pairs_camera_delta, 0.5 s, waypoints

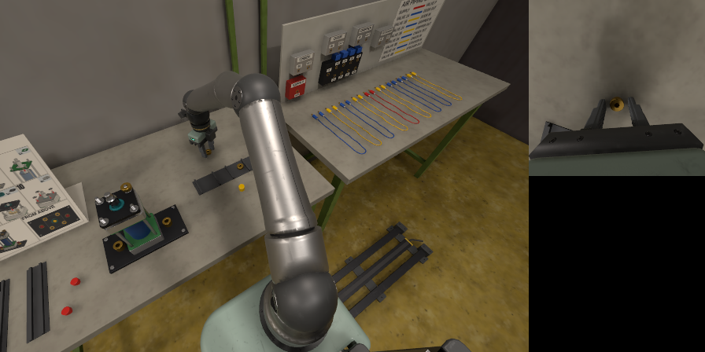R -227 -102 930, 0 63 78, 46 -69 56, 39. Base. Camera 679, 0 -63 -78

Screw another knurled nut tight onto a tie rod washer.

position x=+0 y=+0 z=+0 grip=-39
